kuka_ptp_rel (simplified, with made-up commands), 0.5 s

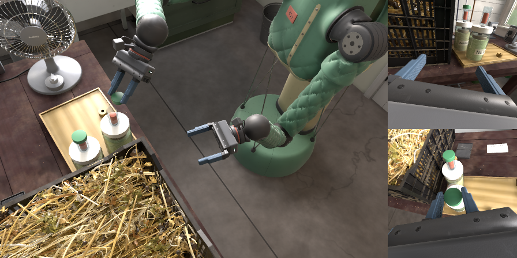R joints 82 17 -65 92 -131 75 42, 927 132 1047, 68 35 -65, 45 -89 0, 38. L joints 14 -3 14 132 21 -66 153, 747 301 896, 98 -14 -13, -16 -98 -14, 110. Torso joints 510. Base. Camera 1039 751 1771, -30 -48 -82, -89 44 6

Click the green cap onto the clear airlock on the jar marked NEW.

R: PTP_REL {A1 -0.15, A2 -2.16, A3 -0.56, A4 -4.71, A5 -0.53, A6 -2.32, A7 -1.76}
R: GRIP(26.8)
